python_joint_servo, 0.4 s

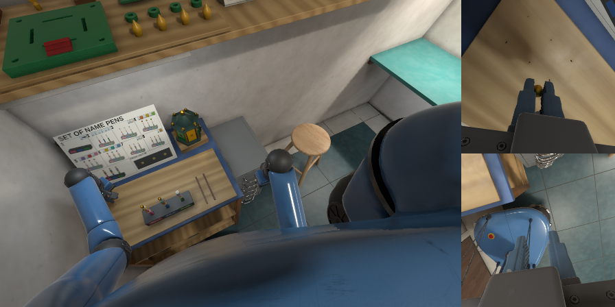R joints 9 -21 134 1 -108 -9, 312 -250 198, 10 0 -100, 0 -100 0, 28. L joints 19 18 71 0 -89 19, 519 371 83, 1 1 -100, 62 -78 0, 12. Torso joints 768. Base. Camera 92 -24 927, 47 -18 -87, -35 -94 0
right.servo_j([0.161, -0.362, 2.339, 0.016, -1.880, -0.153])
right.gripper.move(0.028)
left.servo_j([0.337, 0.312, 1.245, -0.006, -1.546, 0.335])
left.gripper.move(0.012)
torso.move(0.768)
base.move(0.000, 0.000, 0.000)

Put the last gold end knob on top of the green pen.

right.servo_j([0.162, -0.363, 2.339, 0.017, -1.879, -0.154])
left.servo_j([0.138, 0.187, 1.530, -0.001, -1.716, 1.176])
left.gripper.move(0.009)
